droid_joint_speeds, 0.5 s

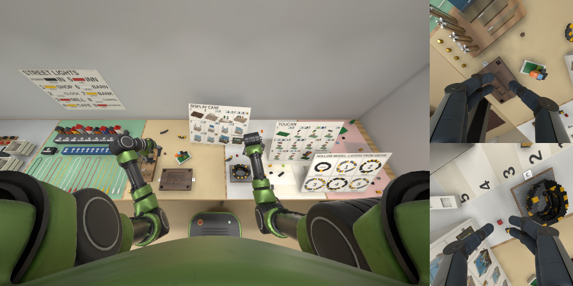R joints -5 3 97 -18 -65 -150, 540 -207 131, -2 1 -100, -93 37 2, 25, tips 0 -22 146, 12 21 146, -12 20 147. L joints 28 -1 115 38 -96 120, 452 340 217, 0 0 -100, 74 -67 0, 24, tips 0 21 146, 12 -20 147, -12 -20 147. Torso joints 769. Base. Head 0 59. Camera 101 1 960, 51 0 -86, 0 -100 0

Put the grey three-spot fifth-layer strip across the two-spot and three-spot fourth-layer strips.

[0.05, 0.19, -0.16, 0.20, 0.05, -0.35, 0.80, 0.000, 0.000, 0.000, 0.000, 0.000, 0.000, 0.000, 0.000, 0.000, 0.00, 0.00, 0.01, 0.00, -0.01, 0.00, 0.81, 0.000, 0.000, 0.000, 0.000, 0.000, 0.000, 0.000, 0.000, 0.000, 0.000, 0.000, 0.000, 0.000, 0.00, 0.00]
